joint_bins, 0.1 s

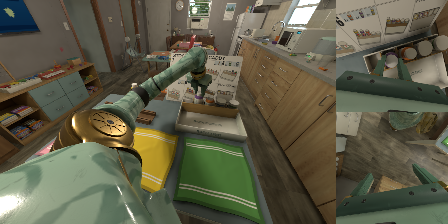R joints 141 62 -101 117 -109 129 -170, 400 -286 238, 0 0 -100, 0 100 0, 110. L joints 60 60 -21 91 100 -125 -108, 562 500 118, 36 12 -92, 32 -95 0, 31. Torso joints 257. Base. Head 62 38. Camera 141 77 434, 37 70 -61, 88 -47 0

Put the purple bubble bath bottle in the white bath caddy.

128 128 128 128 128 128 128 255 127 128 128 129 128 128 128 46 128 128 128 128 128 128
